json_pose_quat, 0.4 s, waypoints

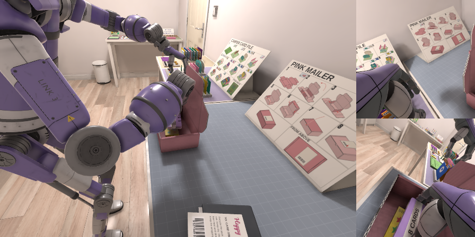R 420 -61 828, 0 0 -100, 20 98 0, 96, tips 15 -11 123, 21 104 125, 4 104 125, -12 103 122. L 501 162 935, 3 -26 -96, -97 23 -9, 32, tips 15 -23 125, 21 -70 125, 4 -70 125, -13 -71 122. Base. Camera 283 -606 1214, 23 79 -56, 97 -26 3
{"right": {"position": [0.420, -0.061, 0.828], "rotation": [0.001, -0.103, -0.995, 0.002], "gripper": 0.096, "thumb": [0.015, -0.011, 0.123], "index": [0.021, 0.104, 0.125], "middle": [0.004, 0.104, 0.125], "ring": [-0.012, 0.103, 0.122]}, "left": {"position": [0.501, 0.162, 0.935], "rotation": [0.071, 0.610, -0.781, 0.114], "gripper": 0.032, "thumb": [0.015, -0.023, 0.125], "index": [0.021, -0.070, 0.125], "middle": [0.004, -0.070, 0.125], "ring": [-0.013, -0.071, 0.122]}, "base": [0.000, 0.000, 0.000]}

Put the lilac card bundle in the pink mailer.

{"right": {"position": [0.420, -0.060, 0.805], "rotation": [0.000, -0.107, -0.994, -0.002], "gripper": 0.085, "thumb": [0.014, 0.003, 0.127], "index": [0.021, 0.095, 0.127], "middle": [0.004, 0.101, 0.125], "ring": [-0.012, 0.098, 0.122]}, "left": {"position": [0.501, 0.163, 0.935], "middle": [0.004, -0.070, 0.126]}}
